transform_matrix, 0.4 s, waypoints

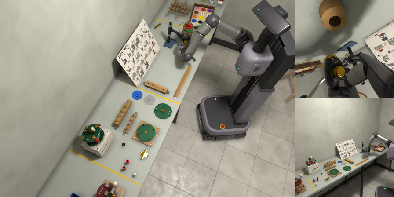R 433 -318 114, -50 -87 0, 74 -42 -53, 40, tips 12 13 104, 20 65 106, 6 65 105, -8 34 54. Base. Camera 829 961 1515, -4 -50 -87, -100 8 0
matrix: -0.455 0.738 -0.497 0.433 0.264 -0.422 -0.868 -0.318 -0.850 -0.526 -0.003 0.114; gripper: 0.040; thumb: 0.012 0.013 0.104; index: 0.020 0.065 0.106; middle: 0.006 0.065 0.105; ring: -0.008 0.034 0.054
base: 0.000 0.000 0.000

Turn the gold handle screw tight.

matrix: -0.455 0.739 -0.497 0.443 0.264 -0.421 -0.867 -0.297 -0.850 -0.526 -0.004 0.117; gripper: 0.041; index: 0.021 0.066 0.106; ring: -0.008 0.034 0.055
